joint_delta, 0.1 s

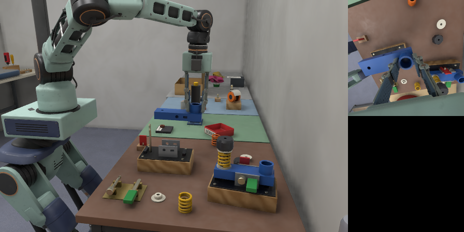R joints -135 -57 -96 98 -57 81 -42, 519 52 224, -2 0 -100, 100 0 -2, 38. Torso joints 329. Base. Camera 603 -909 483, -16 94 -29, 99 16 -1

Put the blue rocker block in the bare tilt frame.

R538509515533512501496486 B500500500
